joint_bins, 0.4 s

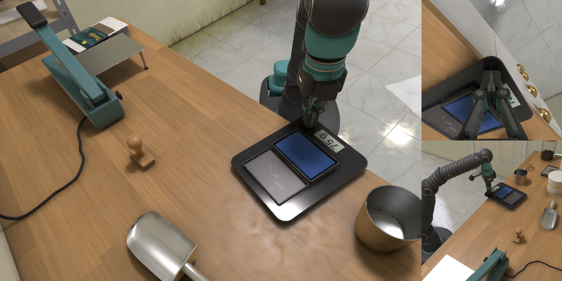R joints 10 15 54 0 110 -17, 545 -86 937, 2 0 -100, -12 99 0, 0. Torso joints 142. Camera 955 -225 1376, -63 -12 -77, -6 99 -11

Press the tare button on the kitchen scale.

128 127 133 127 124 128 0 128
